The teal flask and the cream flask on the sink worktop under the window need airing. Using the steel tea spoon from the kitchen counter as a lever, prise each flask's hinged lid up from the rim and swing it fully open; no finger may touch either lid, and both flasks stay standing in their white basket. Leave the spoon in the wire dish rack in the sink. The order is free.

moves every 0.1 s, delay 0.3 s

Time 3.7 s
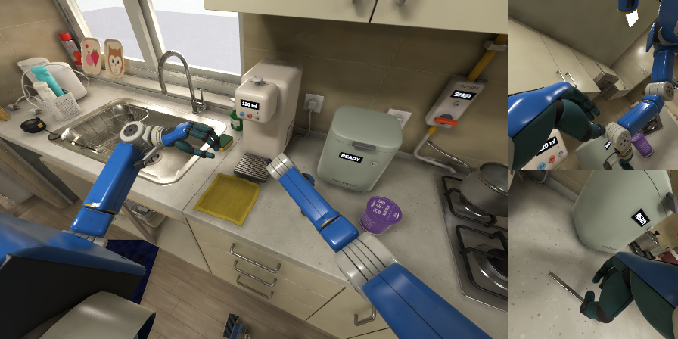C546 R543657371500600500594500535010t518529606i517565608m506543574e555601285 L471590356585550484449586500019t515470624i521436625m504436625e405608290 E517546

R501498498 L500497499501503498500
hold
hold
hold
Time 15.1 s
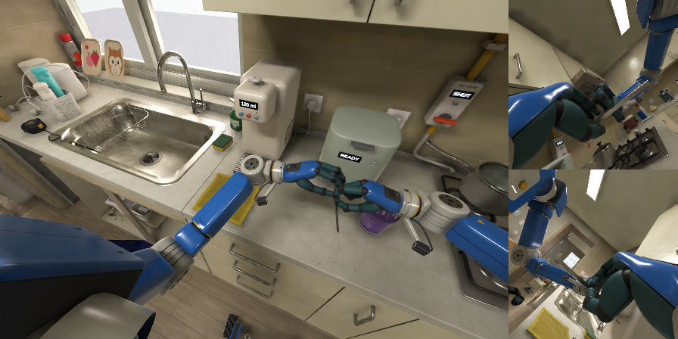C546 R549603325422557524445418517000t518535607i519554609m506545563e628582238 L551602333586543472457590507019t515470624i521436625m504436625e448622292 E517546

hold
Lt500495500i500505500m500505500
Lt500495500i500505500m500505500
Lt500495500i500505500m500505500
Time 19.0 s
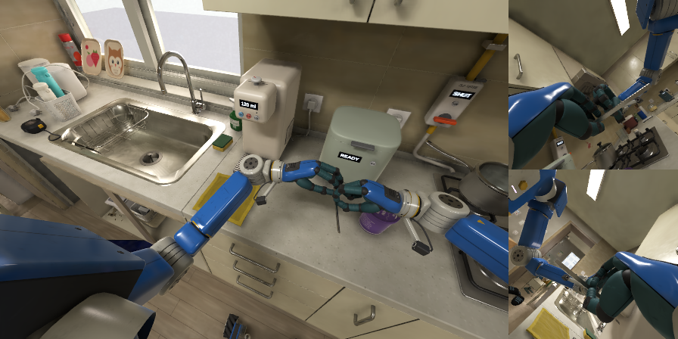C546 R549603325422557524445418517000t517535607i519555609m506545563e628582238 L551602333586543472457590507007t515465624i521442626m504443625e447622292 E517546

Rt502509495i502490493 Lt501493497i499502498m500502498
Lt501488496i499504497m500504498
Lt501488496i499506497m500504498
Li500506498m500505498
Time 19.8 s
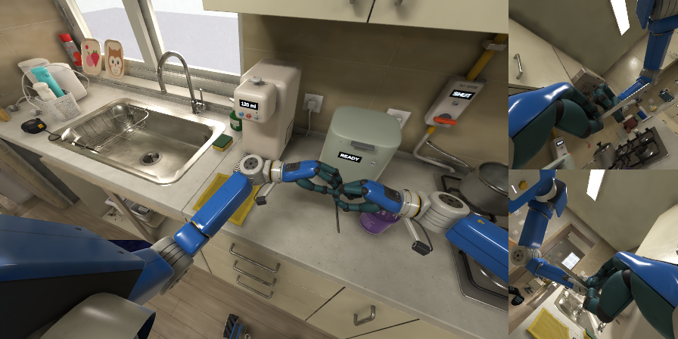C546 R549603325422557524445418517000t517535606i519555609m506545563e628582238 L551602333586543472457590507001t515462624i521447624m504445625e447622292 E517546

Rt501505498i501495497 Lt502482493i499510496m501507497
Rt500500501i500499500 Lt504472487i498516492m501510495
Rt500498500i500502500 Lt504471486i498517492m501511495
Rt500495501i500504499 Lm501511494
Rt499486500i498516500m500499504 Lt503470485i495513493
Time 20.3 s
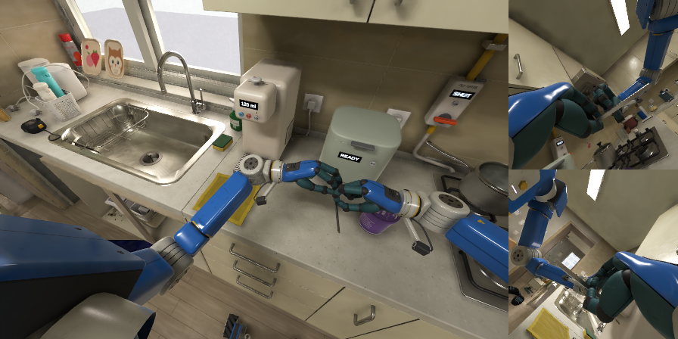C546 R549603325422558524445418517000t517535606i519555609m506545563e628582238 L551602333586543472457590507001t515462624i521448624m504446625e447622292 E517546

Rt500490500i498514500m500498507 Li496514493
Ri498510499m500498507 Lt504471486
Rm500499507
Rm500500505
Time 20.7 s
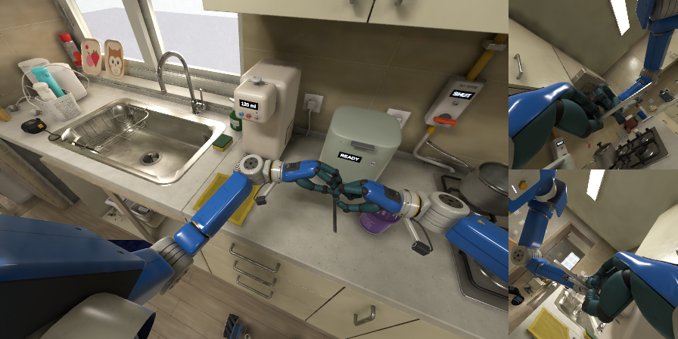C546 R549603325422558524445418517004t517532607i519557608m506545563e628582238 L551602333586543472458590507000t515461624i523450624m505446625e447622292 E517546

hold
hold
Rm500500501
R500498499t498490503i498510503
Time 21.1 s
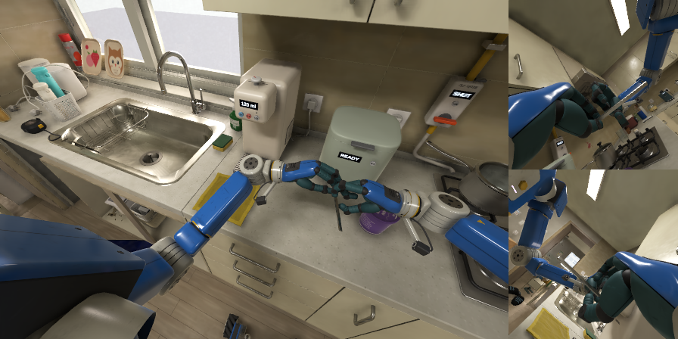C546 R549603325422557524445418517018t517524607i517570608m506543572e628582238 L551602333586543472457590507000t515461623i519449624m506447624e447622292 E517546

R502497499
R504494498t499491503i499509504
R507492496t500492509i500512514
R512488494t500489514i500511514
R518485492t502491512i500507510
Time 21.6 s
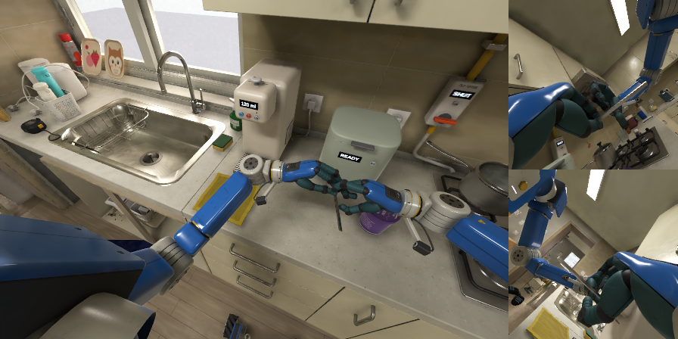C546 R549602325422557524445418517028t516517609i516577610m506543574e628582237 L551602333586543472457590507000t515461623i519449624m506447624e447622292 E517546

R520483492t501495506
R519483493t501498502i500500501
R514487495t501499501
R508491496
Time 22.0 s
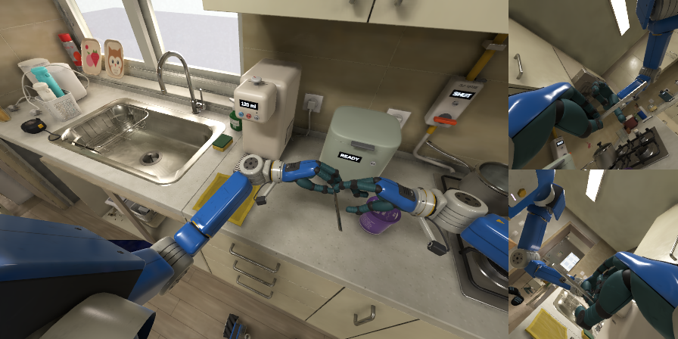C546 R555598323422558524445418517047t516505622i515591625m506543574e630578234 L551602333586543472458590507000t515461623i519449624m506447624e447622292 E517546

R503495498t498499500
R500497499
R499498499t498500500
hold
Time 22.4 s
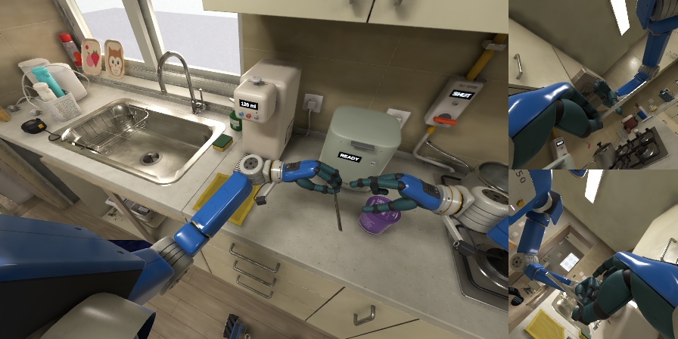C546 R562593321422557524445418517049t518503625i515591625m506543574e632573231 L551602333586543472457590507000t515461623i519449624m506447624e447622293 E517546

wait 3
R497499500
R496499500
hold
hold
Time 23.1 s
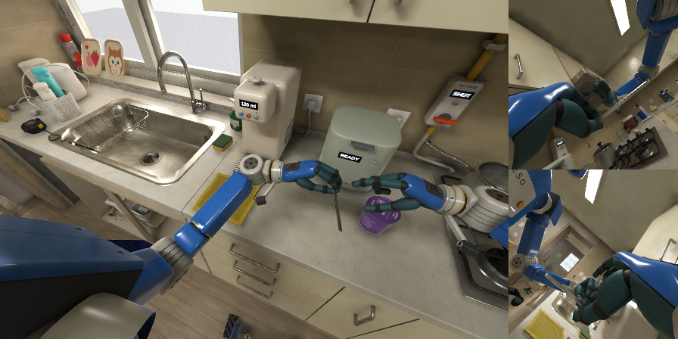C546 R562593321422557524445418517049t515503624i515591625m506543574e632573231 L551602333586543472457590507000t515461623i519449624m506447624e447622292 E517546

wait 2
Rt500497500i501503500m499501508
Rt500492500i503509500m499506527
Rt500488499i505510500m498538547
Rt500488498i503510499m501560541
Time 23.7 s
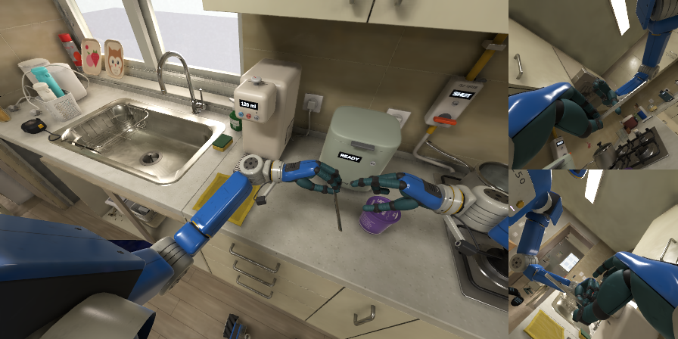C546 R562593321422557524445418517049t515503624i515591625m506543574e632573231 L551602333586543472457590507000t515461623i519449624m506447624e447622292 E517546

Ri501504499m500550523
Rt500496499i501503499m499531504
Rm498513500
Rm499508500 Lt503471485m499511494
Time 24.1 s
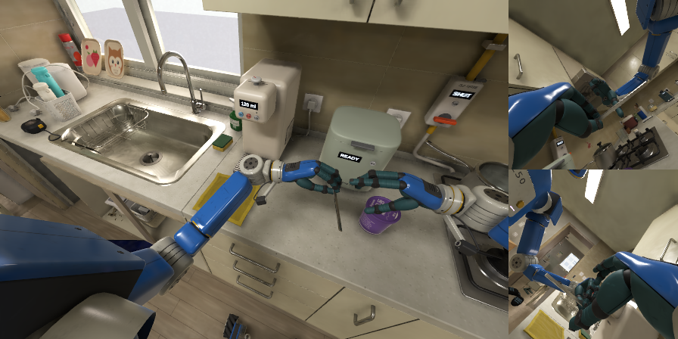C546 R562593321422557524445418517081t515492624i520603625m506573621e632573231 L551602333586543472457590507000t515461623i519449624m506447624e447622292 E517546

hold
hold
Lm500510495
hold
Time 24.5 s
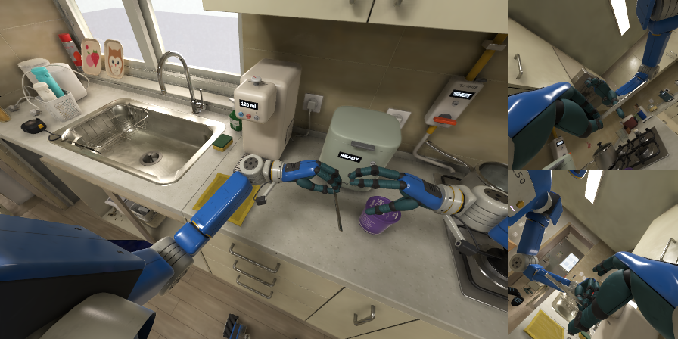C546 R562593321422557524445418517096t515488623i521604625m504606626e632573231 L551602333586543472457590507000t515461623i519449624m505447624e447622292 E517546

hold
Li501516492m501509496
hold
Li501517492
Li502519491
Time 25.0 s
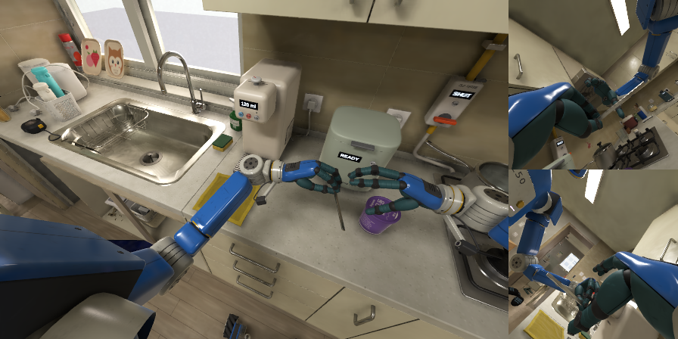C546 R562593321422557524445418517096t515487623i521604625m504606625e632573231 L551602333586543472457590507000t515461623i519448624m503447624e447622292 E517546

hold
Li499515493
Li499513494
hold
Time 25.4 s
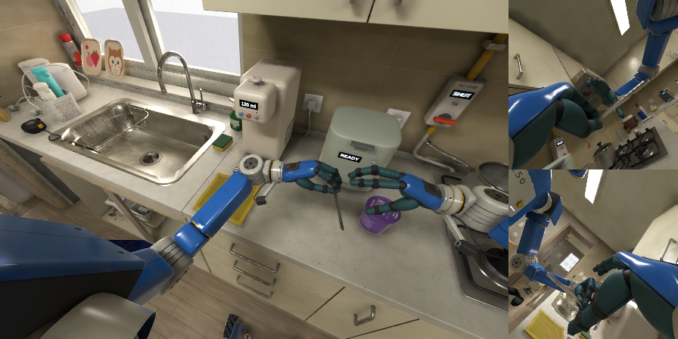C546 R562593321422557524445418517096t515487623i521604625m504606625e632573231 L551602333586543472457590507000t515460623i520448624m504447625e447622292 E517546

Li499514493m501510495
Li497510495
hold
Lt503472486i500517492m500511494
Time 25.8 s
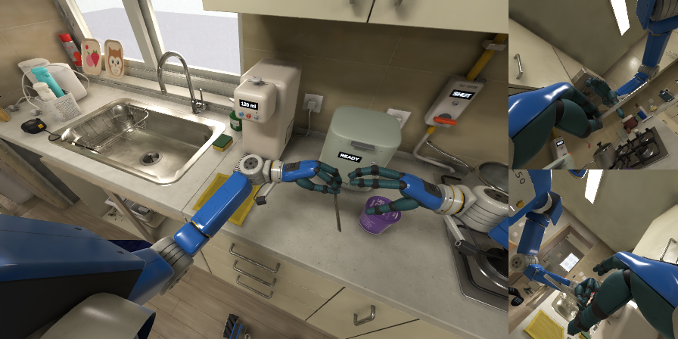C546 R562593321422557524445418517096t515487623i521604625m504606625e632573231 L551602333586543472457590507000t515460623i522448625m504446625e447622292 E517546

hold
hold
Lt503473487i502521490m502507497
Li502522489m502506497
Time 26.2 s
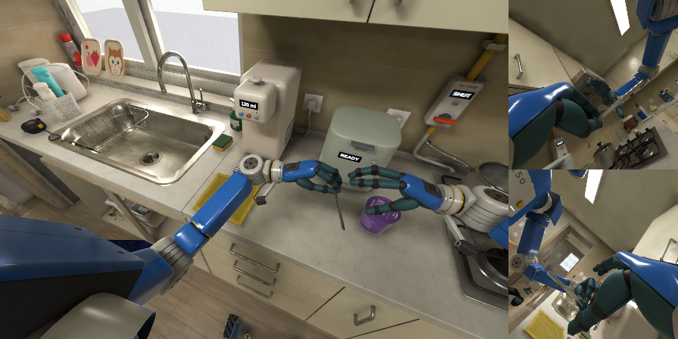C546 R562593321422557524445418517096t515487623i521604625m504606625e632573231 L551602333586543472457590507000t515459623i520447625m504446625e447622292 E517546

Li502521490
Li499515493m501510495
Li498512494m501511494
Lt503472486i500515492
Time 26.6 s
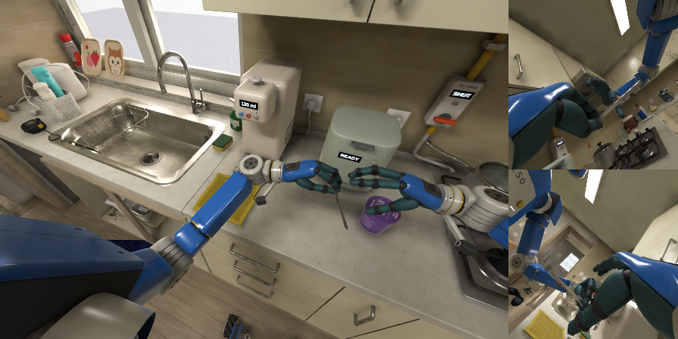C546 R562593321422557524445418517096t515487623i521604625m504606625e632573231 L551602333586543472457590507000t515460623i520448624m504447625e447622292 E517546

Li502520490m501510495
Li501518491
Li499515493
Li499513494
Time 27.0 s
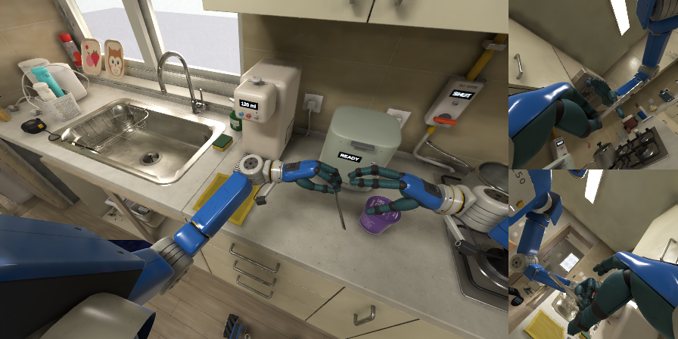C546 R562593321422557524445418517096t515487623i521604625m504606625e632573231 L551602333586543472457590507000t514460623i519447624m503447625e447622292 E517546

hold
hold
Li497511495
hold
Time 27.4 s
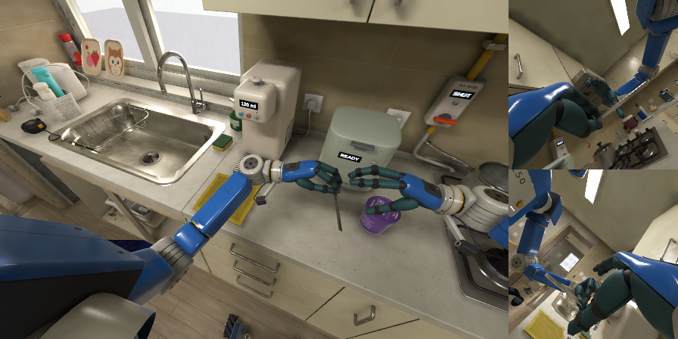C546 R562593321422557524445418517096t515487623i521604625m504606625e632573231 L551602333586543472457590507000t514460623i522448624m503446625e447622292 E517546

hold
Li498514494
hold
hold
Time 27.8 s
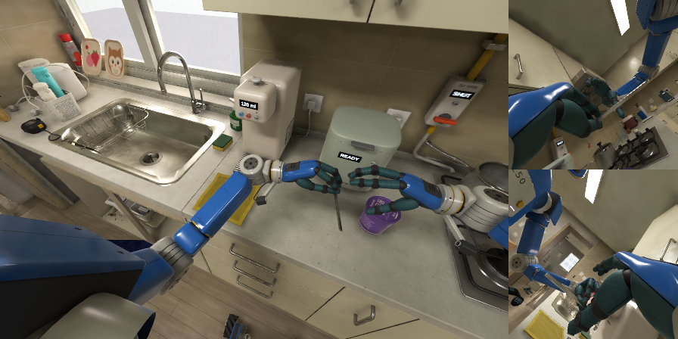C546 R562593321422557524445418517096t515487623i521604625m504606625e632573231 L551602333586543472457590507000t515460623i522447625m503446625e447622292 E517546

hold
hold
hold
hold
